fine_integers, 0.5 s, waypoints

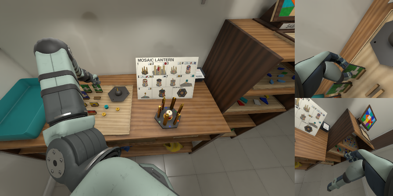R 404 -251 422, 1 0 -100, 100 0 1, 81, tips 13 -10 103, 18 89 104, 3 90 105, -11 90 102. L 388 668 94, -6 7 -100, -83 -56 1, 19, tips 12 -24 105, 20 -55 105, 6 -55 105, -8 -34 55. Base. Head 33 53. Camera 115 42 684, 51 33 -80, 55 -84 0
40394,-25084,42216,22175,22164,55,8060,1253,-1035,10329,1775,8899,10427,330,8962,10528,-1055,8989,10218,38804,66846,9413,-27414,14494,1372,1901,1235,-2353,10460,1953,-5507,10497,559,-5521,10498,-822,-3382,5532,0,0,0,5779,9198

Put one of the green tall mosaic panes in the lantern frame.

40395,-25113,42213,22214,22213,-34,8060,1251,-1033,10330,1776,8897,10428,329,8961,10529,-1056,8988,10219,38972,66956,9013,-27425,14556,1395,140,1247,-3333,10465,1956,-4751,10503,559,-4562,10506,-822,-3382,5542,-17,-14,2,5688,9131
